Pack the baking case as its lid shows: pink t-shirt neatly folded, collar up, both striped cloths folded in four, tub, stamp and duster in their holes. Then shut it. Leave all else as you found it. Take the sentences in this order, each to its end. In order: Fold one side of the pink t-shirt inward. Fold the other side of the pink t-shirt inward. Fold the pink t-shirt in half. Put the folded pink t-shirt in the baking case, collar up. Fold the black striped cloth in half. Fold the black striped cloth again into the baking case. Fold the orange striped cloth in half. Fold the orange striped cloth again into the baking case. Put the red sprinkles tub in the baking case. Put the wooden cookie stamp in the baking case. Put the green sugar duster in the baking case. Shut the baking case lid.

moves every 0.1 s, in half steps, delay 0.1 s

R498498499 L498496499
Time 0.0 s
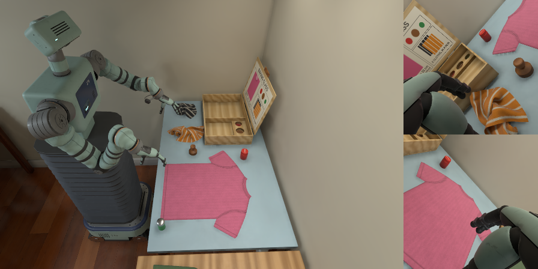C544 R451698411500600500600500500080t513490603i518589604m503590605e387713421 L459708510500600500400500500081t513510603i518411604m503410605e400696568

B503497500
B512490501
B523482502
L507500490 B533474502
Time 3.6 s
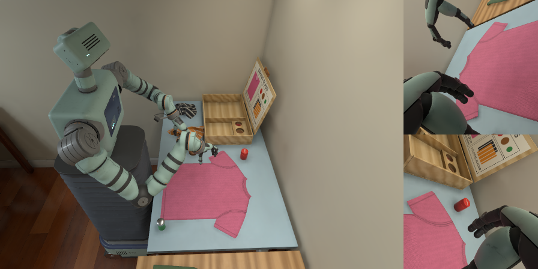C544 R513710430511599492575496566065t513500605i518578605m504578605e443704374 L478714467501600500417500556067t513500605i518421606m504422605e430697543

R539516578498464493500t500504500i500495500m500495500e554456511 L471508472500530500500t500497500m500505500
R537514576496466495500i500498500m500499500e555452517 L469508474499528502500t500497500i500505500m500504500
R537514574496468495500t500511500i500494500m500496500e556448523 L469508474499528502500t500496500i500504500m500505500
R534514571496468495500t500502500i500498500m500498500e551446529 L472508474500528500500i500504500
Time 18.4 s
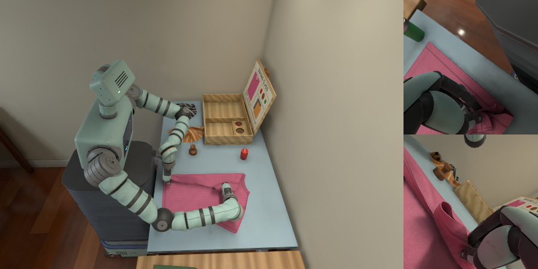C544 R535751410508589546492455589000t509537602i514549604m503549605e465721358 L462752429502591542505458591000t512463602i518453604m502453604e478706502

hold
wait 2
Rt506516493i503487495m501493497 Lt503484493i499512495m501505497
R499498502t505513495i503489496m501494498 Lt503488495i499509496m501504498
Rt504511496i502490497m500495498 Lt503490497i499508497m501503499
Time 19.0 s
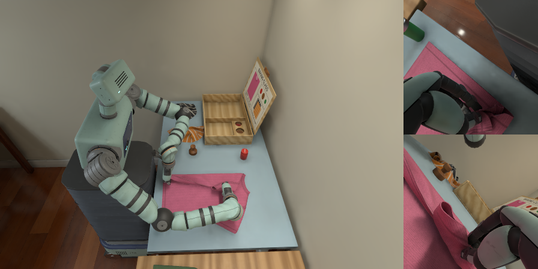C544 R535750410508589546492455589000t510537602i515549605m503549605e465721358 L462751429502591542505458591000t512463602i518453604m502453604e478706503

R497498500t502503499i500495498m500498499 Lt502498499i499504498m501501499
Rt501494501i499500500m500501500 Lt501506501i499499500m501498500
Rt501491501i500502500m500502500 L497498500t501509502i499497501m500497500
Rt501491502i500503501 Lt501510502
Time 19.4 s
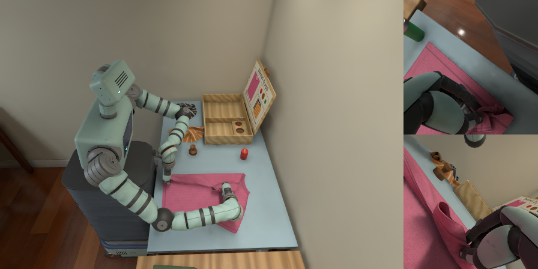C544 R535751410507589546492455589000t512536603i518548605m503549605e465721358 L462751429502591542505458591000t512464603i518452604m503451605e478706503

Rt501493501m500502500 Lt500506502
Rt500494501i500505500m500504500 Lt500506500i500496500m500496500
R497496500i500503500
R498496499t500496500i500504500m500505500 L498498499t500504500i500495500m500495501
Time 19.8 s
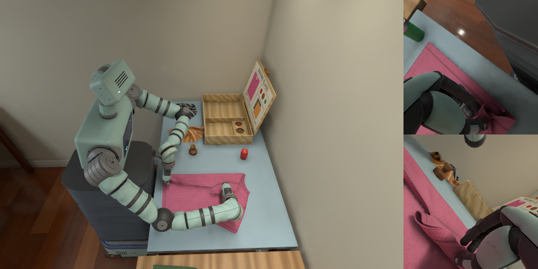C544 R535751410507589546492455589012t513527604i518552606m503551605e465721358 L461752429502591542505458591012t513473605i517449606m503448605e478706502

R498496496t500496500i500504500m500504500 Lt500504500i500495500m500496500
R498496493t500496500i500504500m500504500 L498496496t500504500i500496500m500496500
R497496490 L499494489t500503500i500497500
R498496486t500498500i500502500m500503500 L498492486t500503500i500498500m500498500
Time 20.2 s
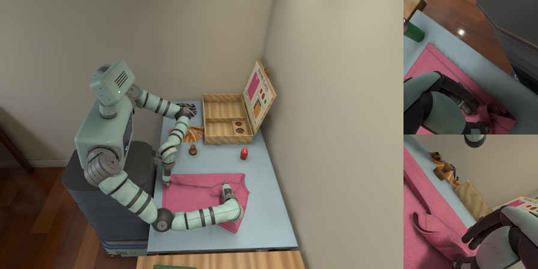C544 R535751409507589546492455589021t512522605i518556605m503556605e465720357 L461752428502591542505458591022t513478604i518443605m503443605e478706502

R498496483 L497492485e498502483
R497494488i500501500m500501500 L499494489e498504486
Le499502494
hold
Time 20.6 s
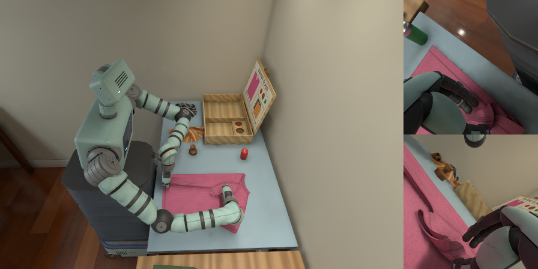C544 R535750405508589546492455589025t512520605i518558605m503559605e464720356 L462751425502591542505458590026t512480604i518442605m503441605e478705498

hold
hold
R497482490496498499500 L498484493496498499500i500499500
R500466477490498497500t500499500i500501500m500501500 L499472484490498500500m500499500
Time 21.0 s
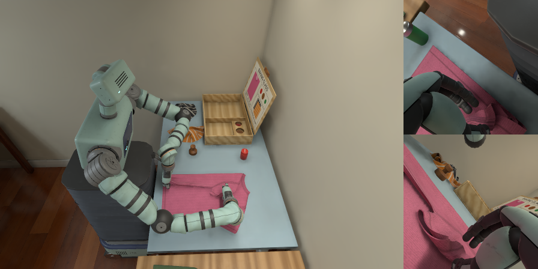C544 R535750405507589546492455589026t512520605i518559605m503559605e464720356 L462751425502591542505458591026t512480604i518442605m503441605e478705498

R500458467487498497500 L500468477487498500500
R502458461486496499500t500498500i500501500 L502468471484496501500t500501500i500499500
R504464452484496498500i500501500 L504472462483496499500m500499500
R504474445481496495500i500501500m500501500 L506480456483496499500
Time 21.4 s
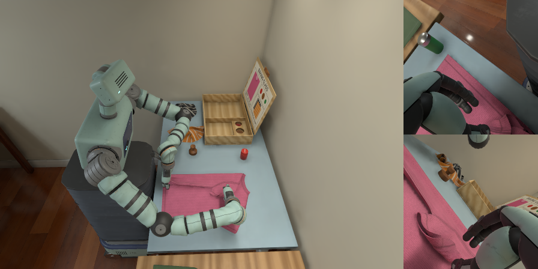C544 R536743398508592538490463592027t512520605i518559605m503560605e466715351 L462745419501594534503466594027t512480604i518441605m503441605e478704497

R505484441478496496500 L506488449480496500500e483528479
R506494436478496496500t501499500i500501500 L507496445478496499500
R505500434478496496500 L507500438478496499500
R507504432478496496500m500501500 L510502434480496500500
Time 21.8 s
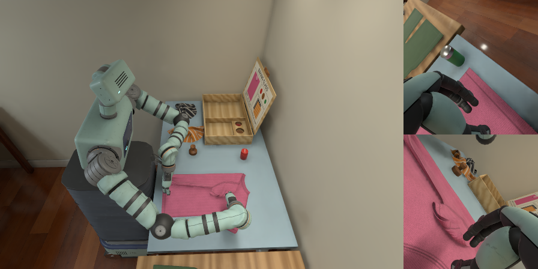C544 R537740384510597523486478597029t512518605i518560605m503561605e467708346 L464742407500598520500480598029t512481604i518440605m503440605e475709492

R507510432480496497500t500499500 L510506434480496500500
R507514438480498497500 L509510436481498498500
R505518444482498497500 L508510443484498498500
R505516454487498497500 L507510455488498499500
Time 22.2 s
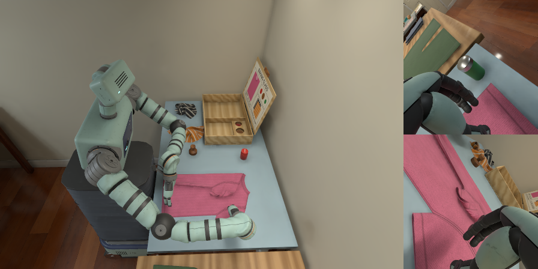C544 R540743368512599509483494598031t513518605i518561606m503561605e469703344 L467744392500600506497494600029t512481604i518440605m503440605e471713484

R502508474491500498500 L502506474493498500500e497500485
hold
L499496502
hold
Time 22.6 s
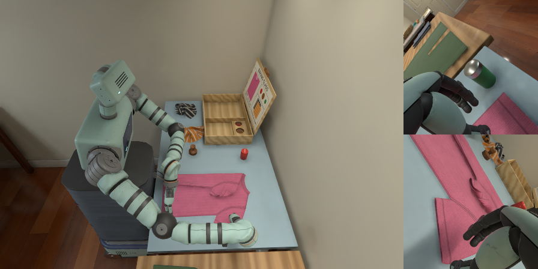C544 R541746361514599503482500598031t513517605i518561606m503561605e470702344 L468746385500600501496499600029t512481604i518440605m503440605e470714480

hold
hold
R496506505 L498508499
R497518510500500503500 L498518496e501496498
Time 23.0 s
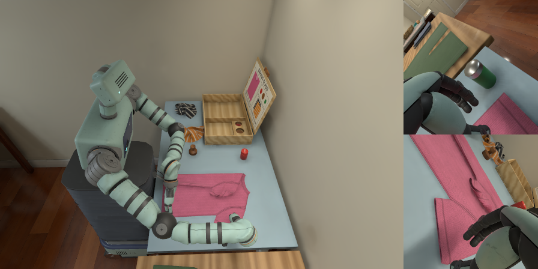C544 R541746361514599502482500598031t513517605i518561606m503561605e470702344 L468746385500600501496499600029t512481604i518440605m503440605e470714480

R497524513499500504500 L499524494497500500500e507488500
R497524513 L501526496e508486499
R496522512499500502500 L501522496e505490496
R496518509500500503500 L500518497e504494495
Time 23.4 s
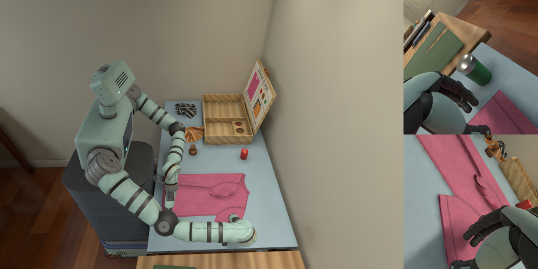C544 R541752363511599502482500598031t513517605i518561606m503561605e471703347 L468752383500600500496500600029t512481604i518440605m503440605e471712480

R497508508 L498510499e502496497
Le501498498
hold
hold
hold
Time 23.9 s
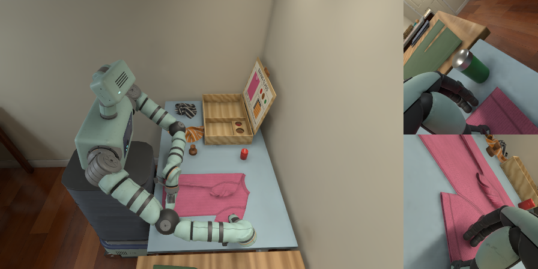C544 R541755364510599502482500598031t513517605i518561606m503561605e472704348 L469755382500600500496500600029t512481604i518440605m503440605e471711479

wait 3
R496496502
L498500503
R496498502 L498502503
L499502502
R496498502 L497502500
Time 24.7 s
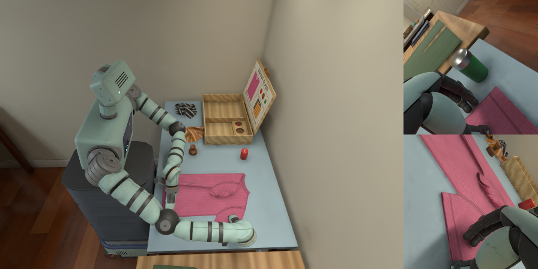C544 R541755364510599502482500598031t513517605i518561606m503561605e472704348 L469755383500600500496500600029t512481604i518440605m503440605e471711479

R496498502 L497502500
R498498503 L499504502
Lt501500500
R498498503t500501500i500499500m500499500 Lt501497500i500502500m500501500
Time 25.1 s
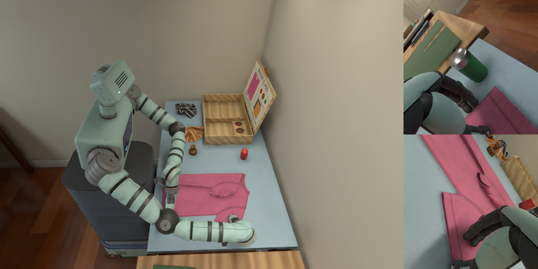C544 R541755365510599502482500598031t513517605i518561605m503561605e472704349 L469756382500600500496500600029t512482604i518440605m503440605e471711479

R498500503 L499502504t501491499i500506499m500503500
Rt500502500i500499500 L498502506t502483496i500512497m500506498
R496498505t501510498i500494499m500497499 Lt503474491i499517494m500509497
Rt501520495i500487497m500494499 L499502504t503477492i499515495m501509497
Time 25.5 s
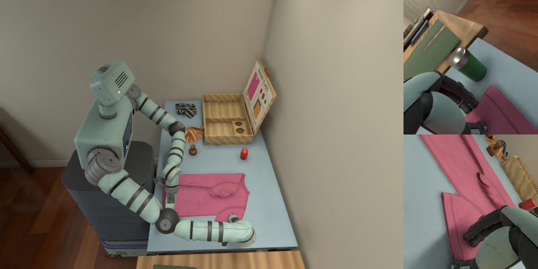C544 R541755365510599502482499598029t513519605i518559605m503560605e472704349 L468756383500600500496500600013t513472602i518448604m503444604e471712479

R498500503t502528490i499482494m500491497 L499500504t502488496i500508498m500505499
R496498505i499485495m500491498 L498500506t501492498m500503500
R495496506t501513495m500493498 L498502506t500496499i500506499m500501501
R496498505t501510496 L498504506t500498500i500505499
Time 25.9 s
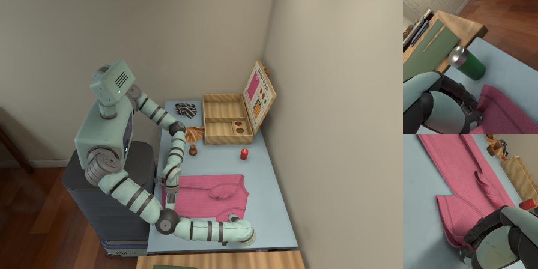C544 R541756366510599502482500598001t513536600i517549603m503552603e471705349 L469756384500600499496501600000t514463601i518451603m503450603e471712480

R496498505t501508497i500491498m500498500 L498504506t500500501i500503500m500501501
R496500505m500498500 Lt500502501
R498500506t501507498i500492498 L500504507t499503501i500502500
Rt501509497i500492497m500498500 L500504507t499500500i500504499
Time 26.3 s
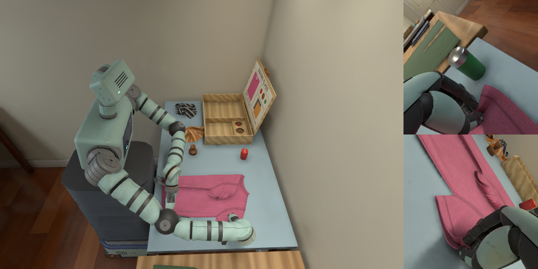C544 R540756366510599502482500598000t513536601i517548604m503549603e471705349 L468756384500600499496501600001t514464602i518451604m503450604e471712481

R496502505t501508497 L500504507t499500501
R496502505t502513494i500490496m501496499 L500504507t500495499i500507498m500503499
R496500505 Lt501489495i499510496m500505498
R496502505t503517492i499487495m500495498 L498504506t502484492i499515494m500507497
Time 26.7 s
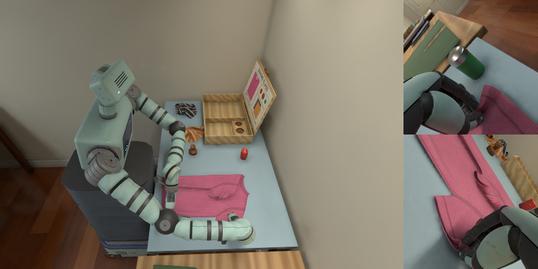C544 R540756367510599502482500598000t513535602i518547603m504548603e471705349 L468756385500600499496501600000t514464602i518451604m503451604e471712481

Rt503518491 Lt502483491i499516493m501507497
Rt503519491i499487495 L499502504t502483491
Ri500486494m500495498 Lt501482491i498516493
Rt503520490 Lt501482491
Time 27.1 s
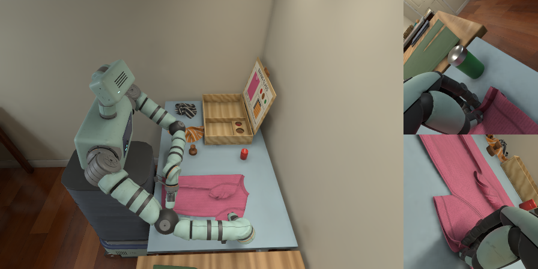C544 R540756367510599502482499598000t512535602i518546604m503547603e471705349 L468756385500600499496501600000t515463601i521452604m504453603e471712482

Lm500506497
Rt503520490i494490495m501495498 Li499517493m500506498
R497500500i494491496
Ri495490496 Lt503482491
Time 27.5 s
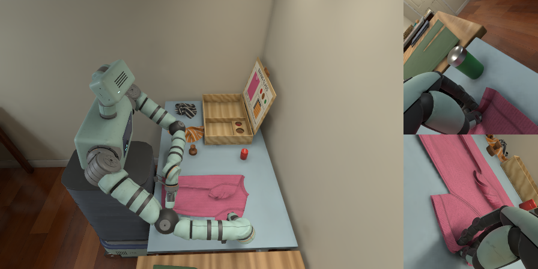C544 R540756367510599502482500598000t511537601i519544603m503547603e471705349 L468756385500600499496501600000t513463601i515452604m504454603e471712482

Ri499487494 Lt503481491
Rm501493498
Li502517492m500505497
Lt503480490i502518492m500506497
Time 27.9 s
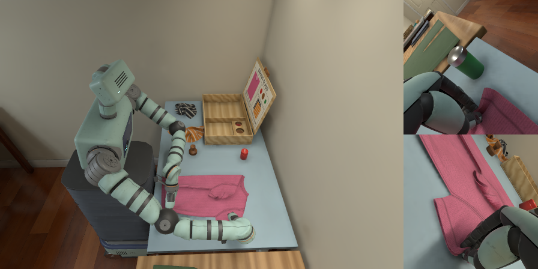C544 R540756367510599502482500598000t508537601i515544604m504548604e471705349 L468756385500600499496501600000t513463602i514452605m504455604e471712482

Ri501486493 L499504502
hold
Rt507520490m500492496
Ri497488494 Lt502480490
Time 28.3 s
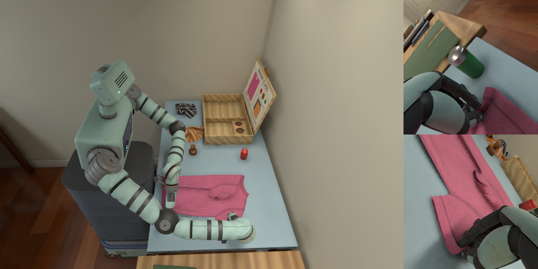C544 R540756367511599502482500598000t510538602i521542603m504548605e471705349 L468756385500600499496501600000t514463602i519453605m503455603e471712482

Ri496490495m500491496
hold
Ri500488494
Rm500491496
R496500502
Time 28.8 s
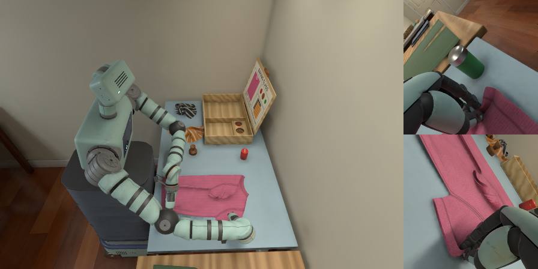C544 R540756367510599502482500598000t508538601i516542603m504548605e471705349 L468756385500600499496501600000t514463602i519453605m503455603e471712482

R495496506497500500500 L499502504
R497492510497502500500 L498500506500500500500
R498488516497502500500i499488494 L500498507498500499500
R497482520497502500500 L500494510
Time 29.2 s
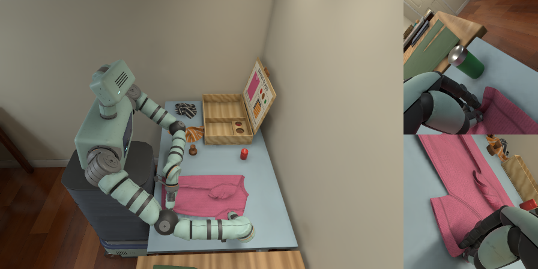C544 R540756368510599501483501599000t508538601i517542603m503548605e471706348 L468756385500600499496501600000t514462602i519452605m503455603e471712482

R499478522496502499500 L499492512497500500500
R499478524497502498500 L497490510
R498478529498502499500 L497490510497500500500
R498476529497504500500t507520490 L497490510496500499500
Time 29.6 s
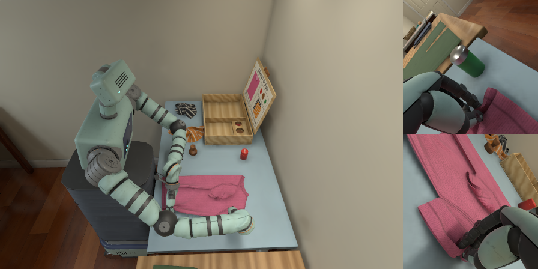C544 R541752373511599498484503599000t508538601i519541603m503548605e470706348 L469755387500600497496503600000t514462602i519452605m503455603e472713485

R498474532496504499500 L499490512496500499500
R499472537494504498500 L497490513496500499500
R498468542493504500500 L499488514493500500500
R498462546490506500500m501490496 L498488516490500500500
